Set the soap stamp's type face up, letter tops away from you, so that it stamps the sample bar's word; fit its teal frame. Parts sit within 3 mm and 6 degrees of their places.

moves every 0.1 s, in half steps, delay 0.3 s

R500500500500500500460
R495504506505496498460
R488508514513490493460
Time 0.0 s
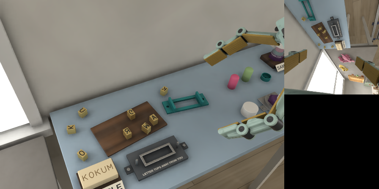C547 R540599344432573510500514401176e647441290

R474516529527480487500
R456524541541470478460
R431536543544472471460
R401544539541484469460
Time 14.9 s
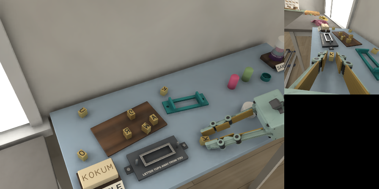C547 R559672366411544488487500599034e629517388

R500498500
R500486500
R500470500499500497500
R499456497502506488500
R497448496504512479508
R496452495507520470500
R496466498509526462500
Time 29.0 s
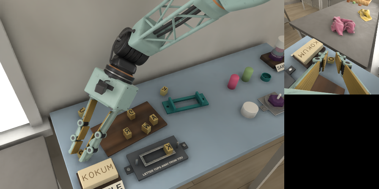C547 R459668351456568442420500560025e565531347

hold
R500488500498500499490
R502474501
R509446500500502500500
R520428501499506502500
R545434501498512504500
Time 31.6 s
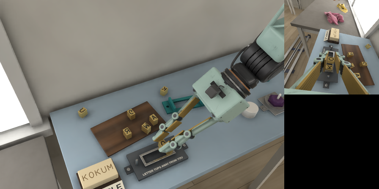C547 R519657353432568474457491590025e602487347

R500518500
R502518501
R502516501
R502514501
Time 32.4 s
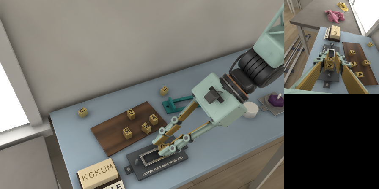C547 R520662353431568474457491590025e600491349

R503506499496500498500
R501508503493500496500
R500510504489500494500
R498510504490502497500
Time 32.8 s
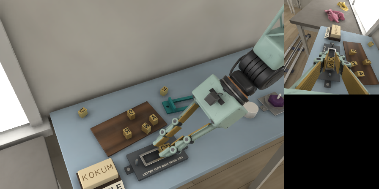C547 R520663352431568474457491590025e600492350

R498506504
R501504503
hold
hold
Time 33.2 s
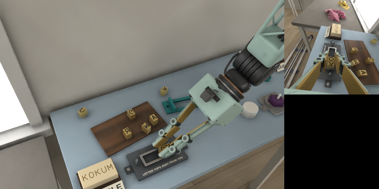C547 R520665353434568469457499590025e599495352

R500502500498500499517
hold
hold
hold
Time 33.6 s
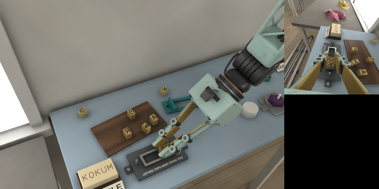C547 R520665353434568469457499590025e599495353

R499498502
hold
hold
hold
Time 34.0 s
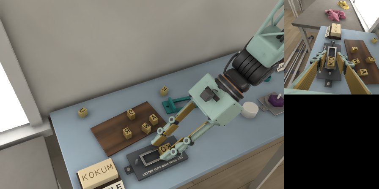C547 R520666353434568468457500590042e599496353

R500492500
R500478500
R502466517500510500500
R507460551497530501500
R510464584495548504500
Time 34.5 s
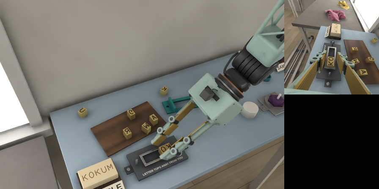C547 R520665354434568468457500590042e599495353

R512480603495558504500
R510496616498562504500
R511502618501562503500
R511502618503562504500
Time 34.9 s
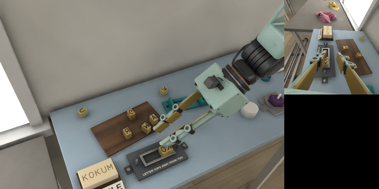C547 R521658363428567480474501596042e605489351

R511500618505560503500
R509500617506560501500
R507500616507558499500
R506504607507554499500
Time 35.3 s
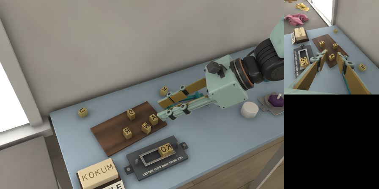C547 R523657386424565509515504599042e607489353

R505504590508546502500
R504506567508536502500
R502508544506524501500
R499506524504514500500
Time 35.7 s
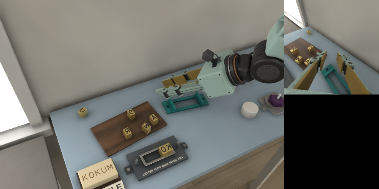C547 R525657409432564537550502587042e604490352

hold
R499502502
hold
hold
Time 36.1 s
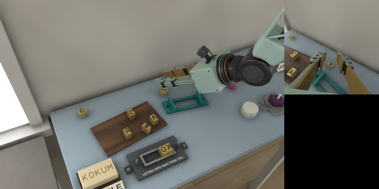C547 R525658420439562549564501577042e600493352

R500510500
R500522500500498500500
R499538502
R501546503
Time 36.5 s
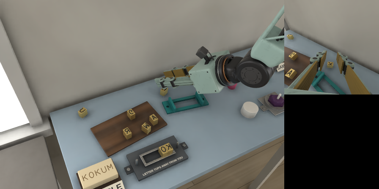C547 R525659420439561551564500576042e599494351

R500538500
R500526500
hold
R500504500
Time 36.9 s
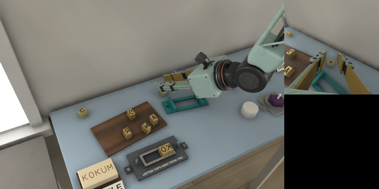C547 R525665420439561550564500577042e597499355

hold
R500500500501500498476
hold
R500500500
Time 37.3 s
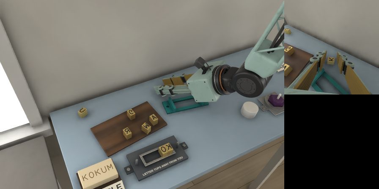C547 R525669420439561550564500577042e595502356

hold
hold
hold
hold
